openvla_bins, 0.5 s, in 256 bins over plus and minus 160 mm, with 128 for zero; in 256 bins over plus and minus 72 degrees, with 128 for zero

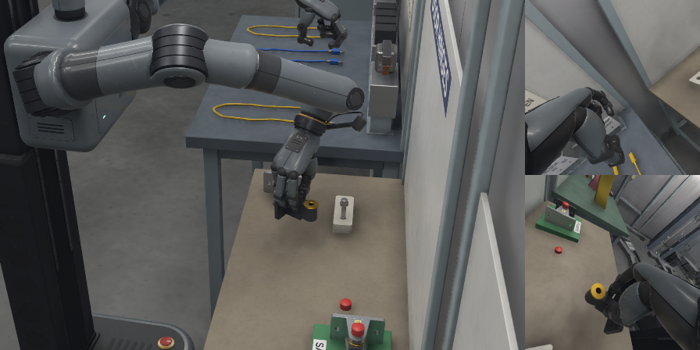R 69 49 1509, 1 85 53, -63 42 -66, 12, tips 17 33 123, 25 62 125, 6 62 125, -13 42 57. L 140 -305 1803, 1 85 53, -98 -10 18, 21, tips 17 -20 108, 26 -72 109, 6 -44 75, -13 -41 66. Base. Camera 946, 0 -85 -53

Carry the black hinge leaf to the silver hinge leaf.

114 119 142 128 75 95 0 128 128 128 128 128 128 128 128 128 128 128 128 128 128 128 128 128 128 55 128 128 128 128 128 128 128 128 128 128 128 128 128 128 128
